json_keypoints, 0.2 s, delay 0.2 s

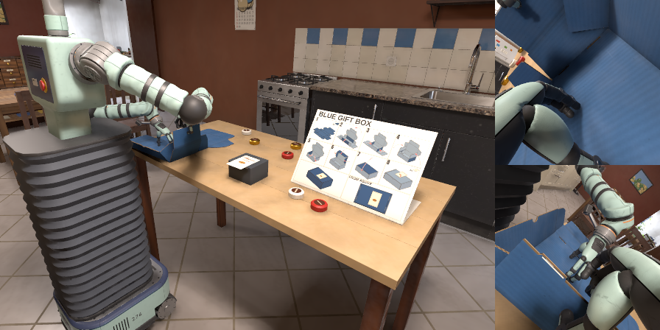R 383 -141 125, 0 12 -99, -5 99 12, 29, tips 13 10 91, 13 68 91, 5 36 63. L 395 36 13, 1 -2 -100, -27 96 -2, 71, tips 13 5 104, 18 -80 105, 3 -76 104. Base. Camera -391 -1217 545, 68 61 -41, 67 -74 1
{"right": {"points": [382.8, -154.8, 244.0, 383.9, -164.8, 122.0, 381.2, -116.2, 127.8], "thumb": [12.6, 10.5, 90.7], "index": [13.0, 67.7, 91.0], "middle": [4.9, 36.4, 62.5]}, "left": {"points": [393.9, 37.6, 133.4, 382.7, 79.3, 12.6, 407.5, -7.9, 14.2], "thumb": [12.9, 5.3, 103.7], "index": [17.6, -79.5, 105.4], "middle": [3.3, -76.3, 104.3]}, "base": [0.0, 0.0, 0.000]}

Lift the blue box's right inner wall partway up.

{"right": {"points": [382.2, -112.9, 254.2, 383.0, -121.7, 132.2, 380.3, -74.5, 138.1], "thumb": [12.6, 11.5, 89.7], "index": [13.2, 68.4, 91.3], "middle": [4.9, 36.4, 62.8]}, "left": {"points": [394.1, 38.9, 124.2, 382.7, 79.3, 3.5, 406.6, -5.3, 4.9], "thumb": [12.7, 0.8, 105.1], "index": [17.6, -79.8, 105.4], "middle": [3.3, -80.1, 105.5]}}
